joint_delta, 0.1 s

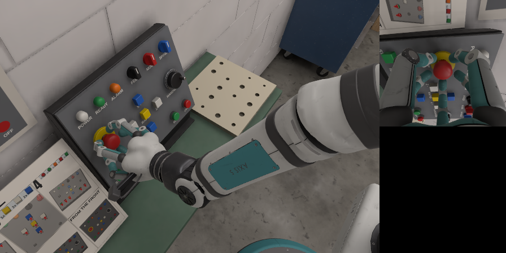R joints -20 25 128 -153 43 -135, 670 139 225, 93 0 -38, 20 -85 49, 47, tips 0 -32 146, 30 -10 147, 19 26 147, -18 25 147, -30 -9 147. Torso joints 774. Base. Camera 335 341 831, 31 -47 -83, -81 -59 4

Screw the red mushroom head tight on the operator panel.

R499501500504504253501t500500500i500500500m500500500r500500500l500500500 B500500500
